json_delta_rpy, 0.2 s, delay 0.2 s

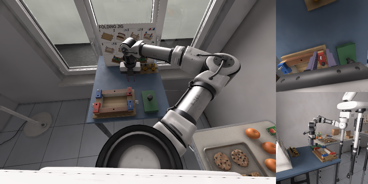R 696 55 111, 0 0 -100, 5 -100 0, 27. Base. Head 1 55. Camera 242 2 620, 58 1 -82, 2 -100 0

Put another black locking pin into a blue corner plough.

{"arm": {"position": {"x": 55.8, "y": -5.6, "z": 1.0}, "rotation": {"roll": -0.4, "pitch": -0.2, "yaw": -3.1}}}
